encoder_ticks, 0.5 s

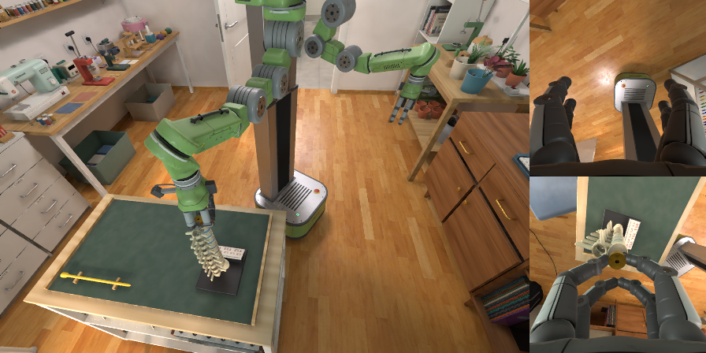R joints 74 57 25 31 60 -147 -149, 245 -784 353, 0 1 -100, -70 71 0, 18, tips 18 -17 147, 18 17 147, -18 6 142, -18 -6 142. L joints 0 -29 95 43 55 -141 145, 469 195 240, 0 0 -100, 0 -100 0, 126, tips 18 74 147, 18 -74 147, -18 -74 147, -18 74 147. Torso joints 762. Base. Camera 612 -943 877, -46 51 -72, 78 63 -6
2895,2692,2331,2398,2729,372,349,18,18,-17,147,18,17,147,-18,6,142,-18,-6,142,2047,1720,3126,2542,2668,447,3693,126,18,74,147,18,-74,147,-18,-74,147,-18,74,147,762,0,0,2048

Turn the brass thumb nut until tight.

2897,2784,2312,2238,2602,545,907,3,18,-2,141,18,-5,138,-18,-4,138,-18,3,138,2047,1720,3126,2542,2669,447,3693,126,18,74,147,18,-74,147,-18,-74,147,-18,74,147,762,0,0,2048
